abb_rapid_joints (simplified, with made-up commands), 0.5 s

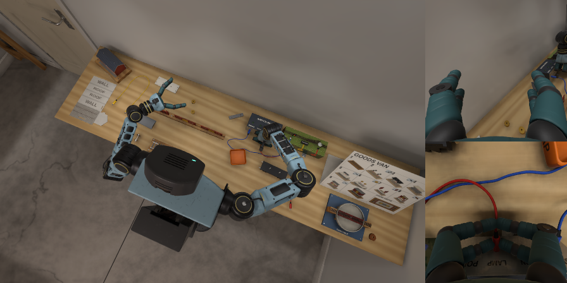R joints 77 52 -105 92 80 -65 -45, 476 -270 19, 1 0 -100, 3 100 0, 0, tips 19 -5 108, 19 6 108, -19 11 109, -19 -10 109. L joints -25 26 25 140 84 -44 30, 447 224 303, 80 -59 -7, -58 -74 -35, 112, tips 19 66 131, 19 -66 131, -19 -66 131, -19 66 131. Torso joints 792. Base. Camera 52 -125 1294, 23 9 -97, 39 -92 1
T_ROB_R: MoveAbsJ [77.3,52.2,-105.2,91.9,80.3,-64.8,-45.5], v10, fine, tool0;
T_ROB_R: g_MoveTo 0.0;
T_ROB_R: Set_thumb [18.6,-5.3,107.9];
T_ROB_R: Set_index [18.6,6.3,108.3];
T_ROB_R: Set_middle [-18.6,10.6,109.0];
T_ROB_R: Set_ring [-18.6,-10.0,108.6];
T_ROB_L: MoveAbsJ [-24.8,26.0,24.8,140.0,84.4,-44.2,30.0], v10, fine, tool0;
T_ROB_L: g_MoveTo 111.7;
T_ROB_L: Set_thumb [18.6,66.1,131.0];
T_ROB_L: Set_index [18.6,-66.1,131.0];
T_ROB_L: Set_middle [-18.6,-66.1,131.0];
T_ROB_L: Set_ring [-18.6,66.1,131.0];
Set_torso [792.0];
Set_base [0.0,0.0,0.0];

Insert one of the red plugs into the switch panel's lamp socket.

T_ROB_R: MoveAbsJ [77.4,52.9,-105.2,92.9,80.1,-65.0,-45.0], v10, fine, tool0;
T_ROB_R: g_MoveTo 15.9;
T_ROB_R: Set_thumb [18.6,-16.4,108.6];
T_ROB_R: Set_index [18.6,16.2,108.9];
T_ROB_R: Set_middle [-18.6,16.2,109.1];
T_ROB_R: Set_ring [-18.6,-16.5,109.4];
T_ROB_L: MoveAbsJ [-25.0,25.9,25.0,140.2,84.5,-44.3,30.0], v10, fine, tool0;
Set_base [-0.1,0.1,0.0];
